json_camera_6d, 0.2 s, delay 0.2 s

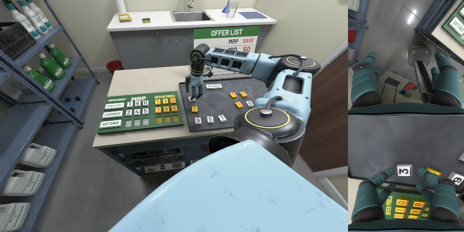R 107 -126 662, -1 58 81, 31 77 -55, 46, tips 19 -31 131, 19 31 131, -19 31 131, -19 -31 131. L -479 86 247, 0 58 81, 77 -52 37, 112, tips 19 66 131, 19 -66 131, -19 -66 131, -19 66 131. Base. Head -40 54. Camera 528, 0 -58 -81
{"right": {"position": [0.107, -0.126, 0.662], "rotation": [0.951, -0.245, 0.187, 0.308, 0.773, -0.554], "gripper": 0.046, "thumb": [0.019, -0.031, 0.131], "index": [0.019, 0.031, 0.131], "middle": [-0.019, 0.031, 0.131], "ring": [-0.019, -0.031, 0.131]}, "left": {"position": [-0.479, 0.086, 0.247], "rotation": [-0.643, -0.622, 0.447, 0.766, -0.523, 0.374], "gripper": 0.112, "thumb": [0.019, 0.066, 0.131], "index": [0.019, -0.066, 0.131], "middle": [-0.019, -0.066, 0.131], "ring": [-0.019, 0.066, 0.131]}, "base": [0.000, 0.000, 0.000], "head": [-0.698, 0.948]}

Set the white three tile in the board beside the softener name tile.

{"right": {"position": [0.128, -0.122, 0.683], "rotation": [0.951, -0.250, 0.183, 0.310, 0.774, -0.553], "gripper": 0.046, "thumb": [0.019, -0.032, 0.131], "index": [0.019, 0.031, 0.131], "middle": [-0.019, 0.031, 0.131], "ring": [-0.019, -0.032, 0.131]}, "left": {"position": [-0.479, 0.086, 0.247], "rotation": [-0.643, -0.622, 0.448, 0.766, -0.523, 0.374], "gripper": 0.112, "thumb": [0.019, 0.066, 0.131], "index": [0.019, -0.066, 0.131], "middle": [-0.019, -0.066, 0.131], "ring": [-0.019, 0.066, 0.131]}, "base": [0.000, 0.000, 0.000], "head": [-0.697, 0.948]}
